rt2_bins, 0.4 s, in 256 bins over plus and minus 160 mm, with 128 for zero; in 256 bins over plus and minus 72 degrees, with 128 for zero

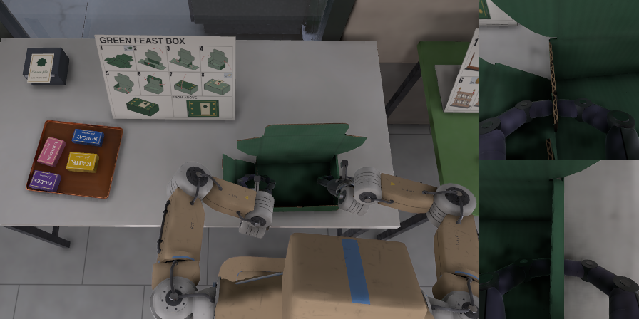R 446 -135 22, 55 2 -84, 5 -100 1, 5, tips 0 -13 129, 0 8 129. L 436 113 33, 79 -6 -61, -3 -100 6, 0, tips 0 3 129, 0 -13 129. Base. Camera 29 160 1297, 34 1 -94, 5 -100 1

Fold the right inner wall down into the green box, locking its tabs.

0 129 128 127 126 112 127 255 128 126 129 128 130 129 128 128 128 128 128 128 254 128 128 128 128 128 128 128 128 128
